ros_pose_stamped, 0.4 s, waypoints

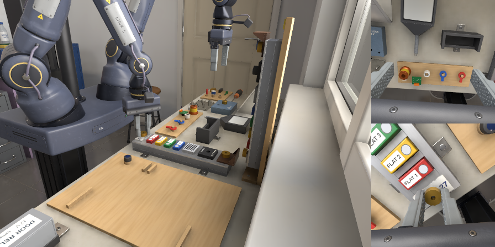R 298 -16 807, 0 0 -100, -57 -82 0, 22. L 461 245 1003, 0 0 -100, 0 -100 0, 110. Base. Camera 721 -601 1149, -38 83 -40, 90 43 3
right_pose: {position: {x: 0.2981, y: -0.0162, z: 0.8070}, orientation: {x: -0.955, y: 0.298, z: 0.001, w: 0.002}}
right_gripper: {position: 0.0224}
left_pose: {position: {x: 0.4606, y: 0.2450, z: 1.0033}, orientation: {x: -1.000, y: 0.000, z: 0.001, w: 0.000}}
left_gripper: {position: 0.1100}
base: {forward: 0.0000, left: 0.0000, turn_left: 0.000}

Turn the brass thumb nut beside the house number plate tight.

right_pose: {position: {x: 0.2989, y: -0.0157, z: 0.8065}, orientation: {x: -0.897, y: 0.443, z: 0.002, w: 0.002}}
right_gripper: {position: 0.0374}
left_pose: {position: {x: 0.4607, y: 0.2450, z: 1.0032}, orientation: {x: -1.000, y: 0.000, z: 0.001, w: 0.000}}
